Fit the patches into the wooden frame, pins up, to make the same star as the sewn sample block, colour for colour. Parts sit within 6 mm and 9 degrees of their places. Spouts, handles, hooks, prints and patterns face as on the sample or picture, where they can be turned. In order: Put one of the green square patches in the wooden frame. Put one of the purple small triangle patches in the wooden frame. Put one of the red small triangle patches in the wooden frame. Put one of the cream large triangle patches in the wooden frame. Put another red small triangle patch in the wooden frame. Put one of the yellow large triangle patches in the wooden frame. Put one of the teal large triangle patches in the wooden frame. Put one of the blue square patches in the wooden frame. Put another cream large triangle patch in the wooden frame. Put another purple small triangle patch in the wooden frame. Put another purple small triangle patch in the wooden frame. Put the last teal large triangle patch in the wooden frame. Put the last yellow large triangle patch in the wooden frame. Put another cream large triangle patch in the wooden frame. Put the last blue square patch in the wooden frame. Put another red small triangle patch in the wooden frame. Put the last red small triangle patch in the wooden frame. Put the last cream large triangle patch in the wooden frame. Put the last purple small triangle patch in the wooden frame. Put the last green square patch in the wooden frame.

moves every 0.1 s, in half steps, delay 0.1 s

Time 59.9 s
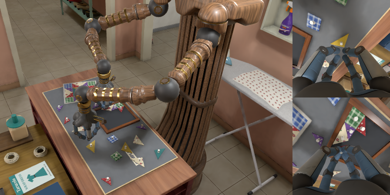C538 R450787589500600500531500405005t500489679i512500678m500513679r487500679e423700689 L435783517501600500536500407017t500518679i519501679m500482678r482500678e532682493

R500522502 L517536495e504518503
R500518500 L513536496e497518506
R502512502 L508532499e493520509
R504508503 L504528501
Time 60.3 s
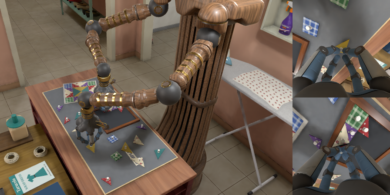C538 R450792589500600500531500405005t500489679i512500678m500513679r487500679e424703688 L438790516501600500536500407017t500518679i519501679m500482678r482500678e534686493

R503504505 L502518502
R503502507 L502510500
R501498506
R501498504
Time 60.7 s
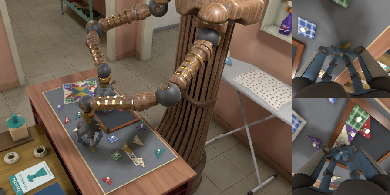C538 R450794589500600500531500405005t500489679i512500678m500513679r487500679e425704689 L438795516501600500536500407017t500518679i519501679m500482678r482500678e534689494

hold
L502498502
R502498502
hold
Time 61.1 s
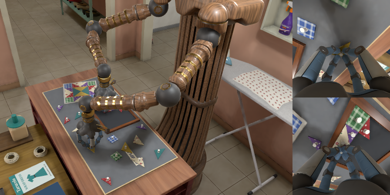C538 R450793590500600500531500405005t500489679i512500678m500513679r487500679e425704689 L438795516501600500536500407017t500518679i519501679m500482678r482500678e534689494

Rt499509495i488500493m500488493r513500492 Lt500497500i497499500m500502501r501500501
Rt500503499i496500498m500496498r505500498 Lt500494500i495499500m500504501r504500501
Rt500499500i501500500m500501500r499500500 Lm500505500
Rt500499500i501500500m500501500r499500500 Lt500494500i494500500m500506500r506500500
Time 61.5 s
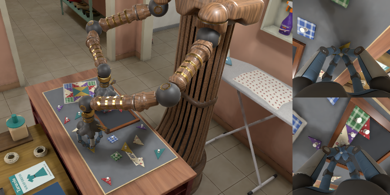C538 R450793590500600500531500405006t500488679i512500678m500514679r487500679e425704689 L438795516501600500536500407014t500516679i517500679m500483680r483500679e534689494

Rt500498499i502500499m500502499r498500499 Lt500494499i494500499m500506499r506500499
Rt500498499i502500499m500502499r498500499 Lt500499499i494500499m500501499r504500499
Rt500494500i505500500m500505500r496500500 Lt500495497i494500496m500508495r507500496
Rt500495500m500504500r496500500 Lt500491494i488500492m500514491r513500492
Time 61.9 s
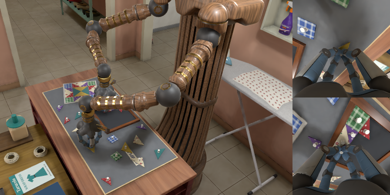C538 R450793590500600500531500405011t500486679i515500678m500516678r485500679e425704689 L438795516501600500536500407007t500512680i513500680m500485680r486500680e534689494

Rt500497500i502500501m500501501r498500500 Lt500487493i483500489m500519489r518500489
Rr499500500 Lt500488493
L502496502
R502490502 L502488502
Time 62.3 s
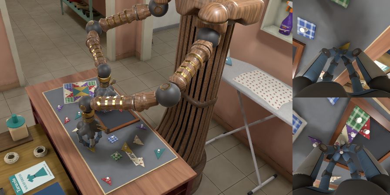C538 R450793590500600500531500405018t500482679i518500679m500519679r482500679e425704689 L438795516501600500536500407005t500511679i512500679m500487679r488500679e534689494

R502478502i501500500 L502478502
R502464502 L502464502
R501456504 L503454505500498500500
R496460512e491476507 L508460515500488500500
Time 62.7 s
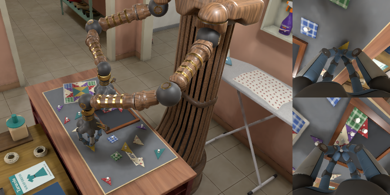C538 R450789590500600500531500405017t500481679i518500679m500518679r482500679e424702690 L438791516501600500536500407005t500511679i512500679m500487679r488500679e535687493

R493472521 L513472532500474500500
R486484536 L517484557500456500500
R482492550 L523494574500440500500
R477496557 L527500585500432500500
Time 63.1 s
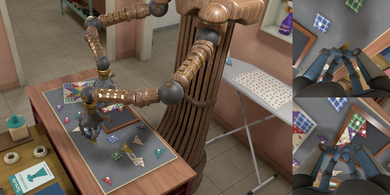C538 R448783594500600500531500405017t500481679i519500679m500518679r482500679e423698695 L440785523500600500554500416005t500511679i512500679m500487679r488500679e536685492

R477498559 L529500587500430498500
R477498557e504486555 L531498586500428498500
R479496555 L529498585500428500500
R479496557 L529500585502428500500
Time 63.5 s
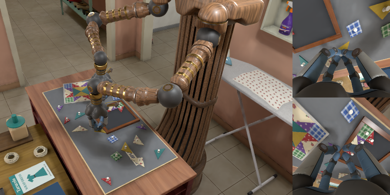C538 R443782607500600499531499405017t500481679i519500679m500518679r482500679e423696708 L446785541501600500589499455005t500511679i512500679m500487679r488500679e536690493

R479496557 L531500586502428500500e489536519
R477496555 L531500586500428500500e484534522
R477496557 L529500585500428500500e484540526
R479496557 L529500585502428500500e483544530
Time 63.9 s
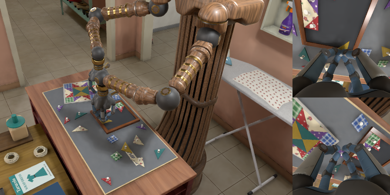C538 R438782619500600499531499405017t500481679i519500679m500518679r482500679e426693722 L453785560500600500600500508005t500511679i512500679m500487679r488500679e534697497

R479496557 L531498586502428498500i484501490m501517490e483546532
R480496554 L530498580500432498500e483546534
R483496546 L528500571500440500500e485542534
R489496533 L519500549500458502500
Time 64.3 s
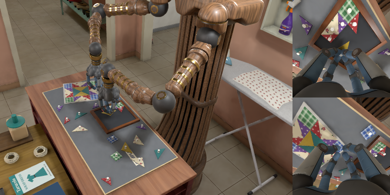C538 R432781632500600499531499405017t500481679i519500679m500518679r482500679e429690735 L459785579501600500581499558005t500511679i512500679m500487679r488500679e531707503

R495498517 L512500526502478500500
L507498509502490500500
hold
hold
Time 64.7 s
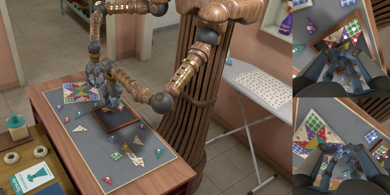C538 R430781637500600499531499405017t500481679i519500679m500518679r482500679e431689739 L461785586500600501567500575005t500511679i512500679m500487679r488500679e530712507

hold
R504498503
hold
hold
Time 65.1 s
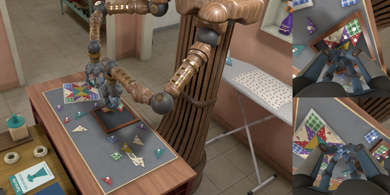C538 R430781637500600500531500405017t500481679i519500679m500518679r482500679e431689739 L461785586500600501567500575005t500511679i512500679m500487679r488500679e530712507

R504498499 L505500497
hold
hold
hold
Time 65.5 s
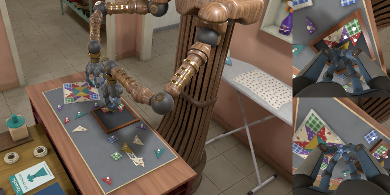C538 R431781637500600500531500405017t500481679i519500679m500518679r482500679e431689739 L461785586500600501567500574005t500511679i512500679m500487679r488500679e530712507

L502508498
L502516498
L504522499
L504526499500498500500
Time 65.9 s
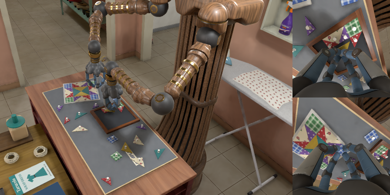C538 R431781637500600500531500405017t500481679i519500679m500518679r482500679e431689739 L461787586500600501567499574005t500511679i512500679m500487679r488500679e530713507

L502524500
L502520500
L504512501e498500502
L504508501
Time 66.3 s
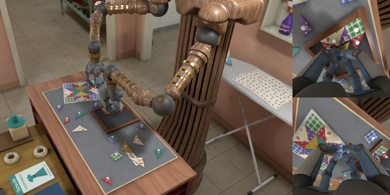C538 R431781637500600500531500405017t500481679i519500679m500518679r482500679e431689739 L461792586500600501566499575005t500511679i512500679m500487679r488500679e531716508

L504502503
L503500505
L503500505
L504500503
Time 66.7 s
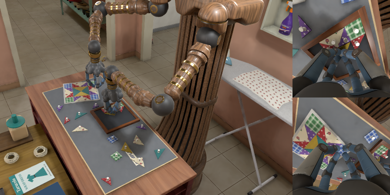C538 R431781637500600500531500405017t500481679i519500679m500518679r482500679e431689739 L462793587500600501566499575005t500511679i512500679m500487679r488500679e531716508

hold
hold
Lt500494497i492500496m500509496r509500495
Lt500499500i499500500m500501500r501500500
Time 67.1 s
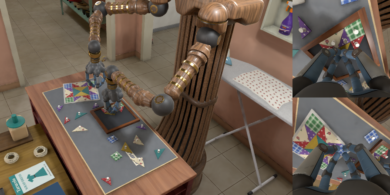C538 R431781637500600500531500405017t500481679i519500679m500518679r482500679e431689739 L462794587500600501566499575005t500511679i512500679m500487679r488500679e531716509

Lt500501500i501500500m500499500r499500500
Lt500502499i501500499m500499499r498500499
Lt500502499i502500499m500498499r498500499
Lt500503499i503500499m500497499r497500499
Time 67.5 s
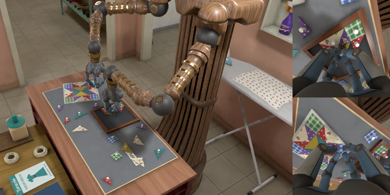C538 R431781637500600500531500405017t500481679i519500679m500518679r482500679e431689739 L462793587500600501566499575009t500513679i514500679m500485680r486500679e531716509

Lt500505500i505500500m500495500r496500500
Li503500500m500497500
Lm500499500
hold
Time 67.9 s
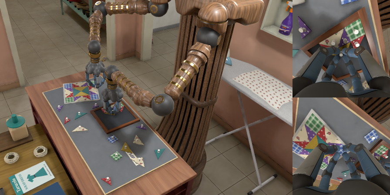C538 R431781637500600500531500405017t500481679i519500679m500518679r482500679e431689739 L462794587500600501566499575017t500518679i518500678m500481679r482500679e531716509

L502494500
L502484500
L504470499
L504458499
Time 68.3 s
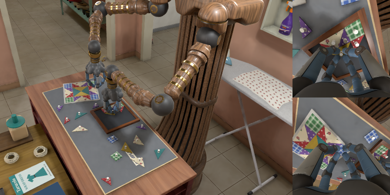C538 R431781637500600500531500405017t500481679i519500679m500518679r482500679e431689739 L462792587500600501566499575018t500519679i518500678m500481679r481500679e531715509

R505498493500498500500 L507458495
R509498481500496500500 L514466488e502480486
R516498462500494500500 L525480471
R523498441500490500500 L540490453500502500500
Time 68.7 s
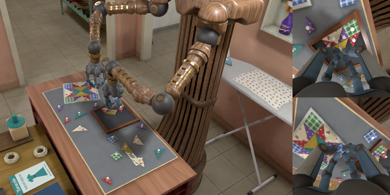C538 R431781635500600500533500405017t500481679i519500679m500518679r482500679e430689737 L463784586500600501566500575018t500519679i518500678m500481679r481500679e531712506

R531498416500486500500e469508412 L556496438
R538496395500482500500e465506387 L569498422e583488448
R542496383500480500500e471510374 L576498413e596482444
R543498379500478502500e480512369 L579496407e605480447
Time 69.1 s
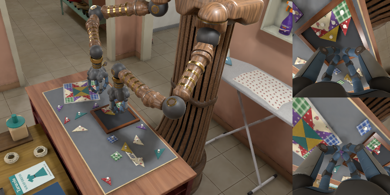C538 R437781618501600500542500409017t500481679i519500679m500518679r482500679e424691719 L474783573499600501567500574018t500519679i518500678m500481679r481500679e546710496

R543498377500478502500e488510367 L579496407500502498500e613478453
R545498377498478500500e496508366 L581496409e615474461
R543498377498478500500e504506369 L581496409e616470467
R543500379498478502500e512504370 L579496409e615466473
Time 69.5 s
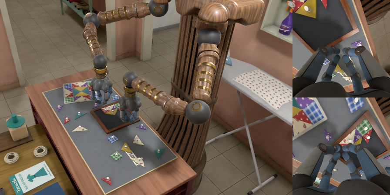C538 R446781590501600501557500418017t500481679i519500679m500518679r482500679e421693690 L491782552499600501568499574018t500519679i518500678m500481679r481500679e572705485

R543498379498480502500e520502372 L579496409498502498500e616462479
R543498379498480500500e529500375 L579496409e615462487
R541498379498478500500e537500378 L579496409e614460495
R541498381498478502500e545498379 L578496411500502500500e611458503
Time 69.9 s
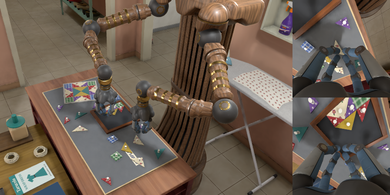C538 R456781563501600501569500428017t500481679i519500679m500518679r482500679e425693661 L509782531500600501568499573018t500519679i518500678m500481679r481500679e599697481

R538498386496480501500e550496388 L576496415e600460509
R536498396496480501500e552496399 L569496422e585464513
R529498415498484502500e549496417 L556496436
R520498436498488502500e540496439 L542496454
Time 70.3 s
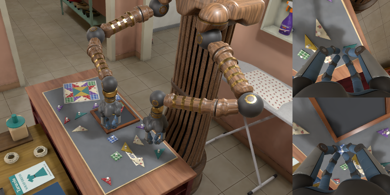C538 R465781537501600501580500440017t500481679i519500679m500518679r482500679e436692636 L525781512499600501569499572018t500519679i518500678m500481679r481500679e623688483

R510498461496492499500 L527496472
R503498482 L514496486
R499498496 L505498497
R500498502 L502498500
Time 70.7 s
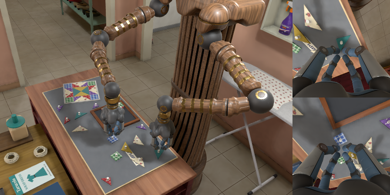C538 R468781527501600501584500445017t500481679i519500679m500518679r482500679e442691626 L532781504500600501569499572018t500519679i518500678m500481679r481500679e631685485

hold
R502498502 L502498502
hold
hold
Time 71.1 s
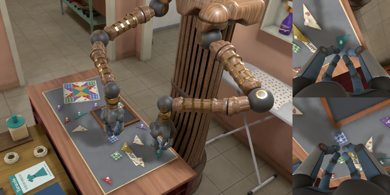C538 R468781526501600500584499445017t500481679i519500679m500518679r482500679e442691626 L532781504500600501569499572018t500519679i518500678m500481679r481500679e632685485

R499498504 L499498504
R497498506 L497498506
R497498506 L497498506
hold
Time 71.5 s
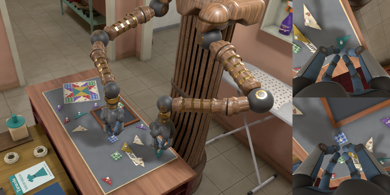C538 R467781526501600500584499445017t500481679i519500679m500518679r482500679e442691626 L531781504500600501569499572018t500519679i518500678m500481679r481500679e631685485

hold
R499504506 L501504508
R498514512 L502514512
R497524520 L501524518498502500500
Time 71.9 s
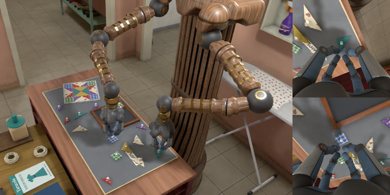C538 R467782527501600500584499445017t500481679i519500679m500518679r482500679e442692627 L531782505500600501569499572018t500519679i518500678m500481679r481500679e631685485

R496530524 L501530522
R497534520 L501536522
R498538514e506516501 L500538516500500500500
R499534508 L501532508
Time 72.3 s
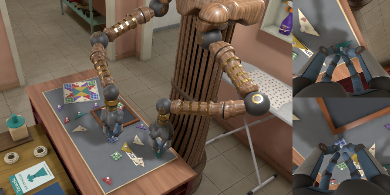C538 R466789531501600500584499445017t500481679i519500679m500518679r482500679e441696630 L531789509500600500570500572018t500519679i518500678m500481679r481500679e630690486

R499526504 L501526504
R501516504 L501518504
R501510504 L502510502
hold
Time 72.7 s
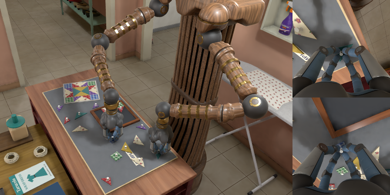C538 R466795531501600500584499445017t500481679i519500679m500518679r482500679e442698630 L531795509500600501570499572018t500519679i518500678m500481679r481500679e629694487

hold
L499498504
hold
Rt500503500i497500500m500497500r502500500 Lt500497500i498500500m500502500r503500500
Rt500505500i495500500m500494500r504500500 Lt500495500i496500500m500505500r505500500
Rt500505500i495500500r505500500 Lt500495500
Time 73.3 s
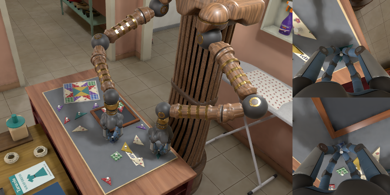C538 R466795531501600500584499445016t500482679i519500679m500518679r482500679e442699630 L531795509500600501570500572017t500518679i518500678m500482679r482500679e629695487

Rt500505500i494500500m500494499r505500500 Lt500495500i496500500m500505500r506500500
Rt500501500i494500500m500498499r505500500 Lt500495500i496500500m500505500r506500500
Ri499500500r503500500 Lt500500499i496500501m500501500r501500500
Rt500505497i493500496m500492496r506500496 Lt500497498i497500498m500504497r505500497
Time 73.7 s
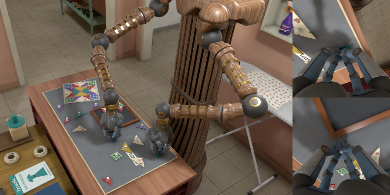C538 R466795531501600500584499445008t500486680i514500680m500514680r486500680e442699630 L531795509500600501570500572008t500513680i514500679m500486680r486500680e629695487

Rt500510495i488500492m500485492r512500492 Lt500493495i491500494m500510493r511500493
Rt500512493i483500489m500481489r516500489 Lt500489494i487500491m500515491r516500490
Lt500491496i489500494m500512494r513500493
Rr515500491 L502496502t500492496
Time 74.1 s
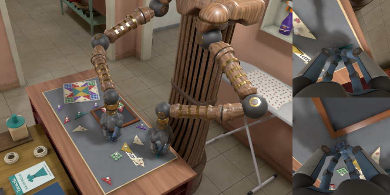C538 R466795531501600500584499445006t500487679i512500679m500512679r487500678e442699630 L531795509500600501570499572006t500512678i513500678m500487678r487500679e629695487

R501488504 L502488502
R501478504 L502478502
R500464502 L499464504e497478491
R499454504 L499454506500502500500e493474491
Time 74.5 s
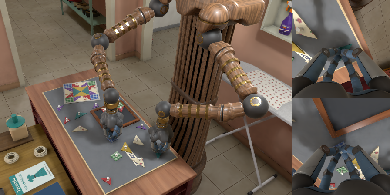C538 R466793531501600500584500445005t500488678i512500679m500512679r488500678e441698631 L531793509500600501570500572006t500512679i513500679m500487679r488500679e629694487

R498460516 L492460511500508500500e486474488
R495472532 L481474521500516500500i489501493m500512493r513500492e470486485
R487486557 L462486539500532500500r512500493e441492479
R479494582 L443494556500546500500
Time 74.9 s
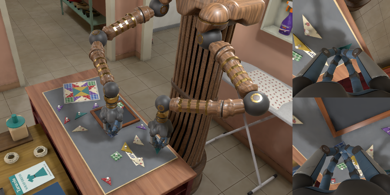C538 R466785535500600500584500445005t500488678i512500679m500512679r488500678e438694634 L529785511500600501574500567006t500512679i513500678m500487679r488500679e626688484

R472500605e456498586 L426498572500558500500r513500492
R469500621e457498599 L417498580500568500500t500491494i487500492m500514492r515500491
R470498627e459496611 L414498584500572500500t500490494i485500491m500515491r516500490
R472498627e467498612 L414498586500572500500t500489494m500516491r517500490
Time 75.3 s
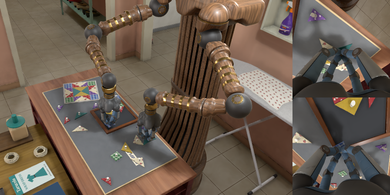C538 R460785556500600499584499445005t500488678i512500679m500512679r488500678e428694654 L514785525500600501595499530005t500512679i513500678m500487679r488500679e603688479

R470498627e474498613 L414498586500572500500
R470500627e480492616 L414498584500572502500
R470500629e486486619 L412498584500572502500
R470498629 L412496586502572500500
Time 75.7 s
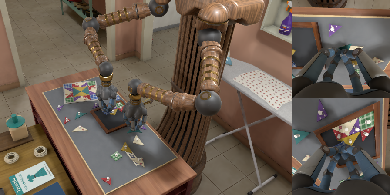C538 R453785583500600499584499445005t500488678i512500679m500512679r488500678e421693681 L495785544501600500597499475005t500512679i513500678m500487679r488500679e571686479

R468500629 L412496586502572500500
R470500627e508480621 L414498584500570502500e375490552
R473500621e513474613 L419498581500568502500e384488557
R475498609 L426498574500564502500e400490555
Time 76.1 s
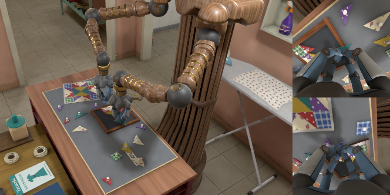C538 R446785611500600499584499445005t500488678i512500679m500512679r488500678e422689710 L475785562501600500569499428005t500512679i513500678m500487679r488500679e541684489

R480498588 L441500558502550502500e426496547
R486498563 L457498540502536502500
R493498535 L477498521500522502500
R498498514 L493498509500510502500
